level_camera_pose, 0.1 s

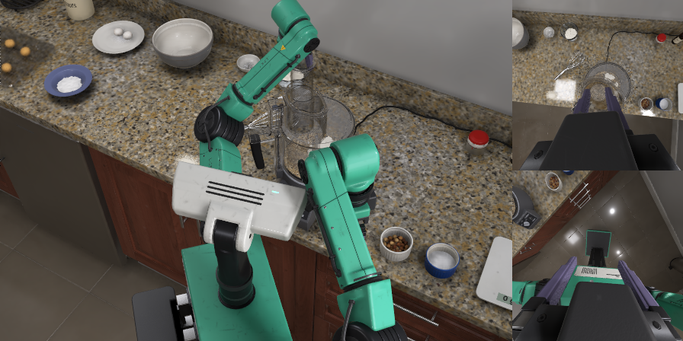R 125 1039 729, 0 100 0, 24 0 -97, 80. L 71 1111 1321, 15 91 38, 94 0 -35, 28. Camera 1611, -3 75 66, 100 4 0
R531760432500600500524500403080 L518778580515591538594500465028

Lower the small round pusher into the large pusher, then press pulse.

L518781581514592537594500465034
